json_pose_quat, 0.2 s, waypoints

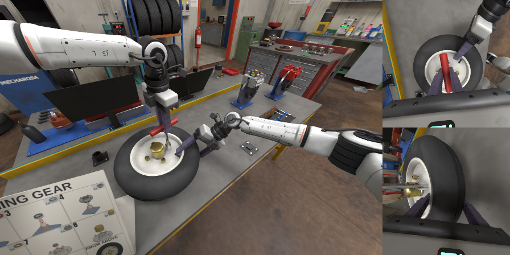R 497 18 877, -9 70 -71, 9 -71 -70, 94. L 513 101 1030, 3 2 -100, -73 -68 -4, 21. Base. Head 0 43. Camera 153 0 1366, 73 0 -68, 0 -100 0
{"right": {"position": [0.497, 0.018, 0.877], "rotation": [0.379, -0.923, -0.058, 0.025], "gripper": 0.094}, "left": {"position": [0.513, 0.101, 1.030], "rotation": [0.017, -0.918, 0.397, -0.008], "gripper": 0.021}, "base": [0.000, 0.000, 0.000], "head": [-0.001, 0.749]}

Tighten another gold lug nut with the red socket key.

{"right": {"gripper": 0.084}, "left": {"position": [0.513, 0.102, 1.032], "rotation": [0.022, -0.806, 0.592, -0.004], "gripper": 0.000}}
